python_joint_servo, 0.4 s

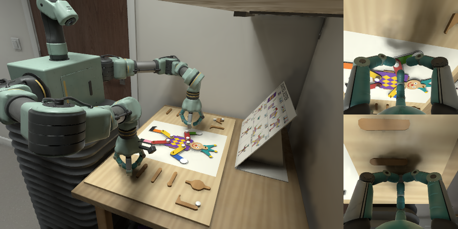R joints 100 25 -109 128 -117 87 17, 358 -78 24, 0 1 -100, -50 -87 0, 10, tips 0 -12 132, 11 7 133, -12 7 132. L joints 86 55 -86 108 124 -111 -51, 471 294 46, 0 0 -100, 77 64 0, 26, tips 0 21 132, 18 -10 132, -18 -11 132. Torso joints 317. Base. Camera 703 -594 547, -31 84 -44, 93 37 4
right.servo_j([1.748, 0.440, -1.894, 2.241, -2.040, 1.513, 0.290])
right.gripper.move(0.010)
right.move_thumb(0.000, -0.012, 0.132)
right.move_index(0.011, 0.007, 0.133)
right.move_middle(-0.012, 0.007, 0.132)
left.servo_j([1.507, 0.956, -1.503, 1.886, 2.168, -1.944, -0.884])
left.gripper.move(0.026)
left.move_thumb(0.000, 0.021, 0.132)
left.move_index(0.018, -0.010, 0.132)
left.move_middle(-0.018, -0.011, 0.132)
torso.move(0.317)
base.move(0.000, 0.000, 0.000)

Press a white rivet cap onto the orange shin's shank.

right.servo_j([1.707, 0.206, -1.742, 2.083, -2.022, 1.657, 0.886])
right.gripper.move(0.000)
right.move_thumb(0.000, 0.004, 0.119)
right.move_index(-0.011, -0.006, 0.110)
right.move_middle(0.011, -0.006, 0.110)
left.servo_j([1.510, 1.001, -1.456, 1.520, 2.196, -1.995, -1.103])
left.move_middle(-0.019, -0.011, 0.132)
